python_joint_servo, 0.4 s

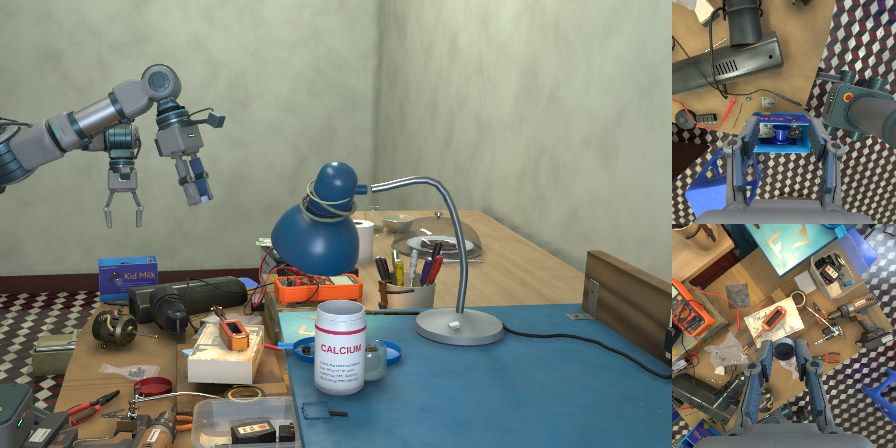R joints 109 46 -68 52 -115 99 -150, 665 -502 1048, 31 -19 -93, -50 -87 1, 27. L joints 99 27 -84 112 92 -82 6, 442 6 878, 3 -24 -97, -98 -19 1, 59. Torso joints 230. Base. Camera 761 -1942 1323, 11 97 -22, 99 -11 2
right.servo_j([1.908, 0.803, -1.193, 0.903, -2.006, 1.725, -2.618])
right.gripper.move(0.027)
left.servo_j([1.731, 0.474, -1.464, 1.955, 1.597, -1.434, 0.101])
left.gripper.move(0.059)
torso.move(0.230)
base.move(0.000, 0.000, 0.000)

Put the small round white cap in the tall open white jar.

right.servo_j([1.911, 0.799, -1.194, 0.911, -2.008, 1.731, -2.609])
right.gripper.move(0.019)
left.servo_j([1.729, 0.486, -1.463, 1.961, 1.598, -1.432, 0.095])
base.move(0.018, -0.110, 0.000)
